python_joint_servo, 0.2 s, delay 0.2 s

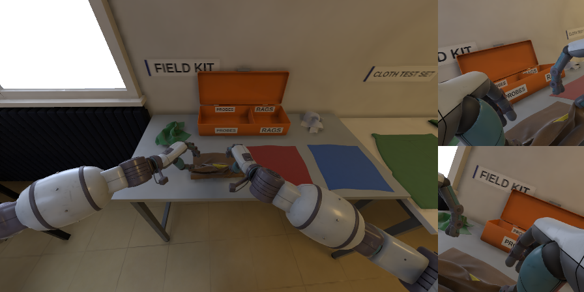R joints 47 44 -52 127 -7 -56 69, 647 -53 899, 46 27 -85, 86 10 49, 33, tips 21 31 153, 30 84 154, 5 85 154. L joints 59 61 -63 121 14 -23 68, 652 114 900, 29 -48 -83, -83 31 -47, 33, tips 21 -32 153, 30 -85 155, 6 -85 155. Torso joints 482. Base. Head 0 45. Camera 196 0 1447, 71 0 -71, 0 -100 0
right.servo_j([0.814, 0.762, -0.909, 2.217, -0.114, -0.978, 1.211])
right.gripper.move(0.033)
right.move_thumb(0.021, 0.031, 0.153)
right.move_index(0.030, 0.084, 0.154)
right.move_middle(0.005, 0.085, 0.154)
left.servo_j([1.036, 1.065, -1.099, 2.106, 0.247, -0.410, 1.194])
left.gripper.move(0.033)
left.move_thumb(0.021, -0.032, 0.153)
left.move_index(0.030, -0.085, 0.155)
left.move_middle(0.006, -0.085, 0.155)
torso.move(0.482)
base.move(0.000, 0.000, 0.000)
head.move(0.001, 0.786)

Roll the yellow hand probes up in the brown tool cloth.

right.servo_j([0.985, 0.767, -0.915, 2.202, 0.276, -1.140, 1.143])
right.gripper.move(0.034)
right.move_index(0.030, 0.085, 0.154)
right.move_middle(0.005, 0.086, 0.154)
left.servo_j([1.333, 1.072, -1.299, 2.100, 0.669, -0.569, 1.099])
left.gripper.move(0.034)
left.move_thumb(0.021, -0.030, 0.153)
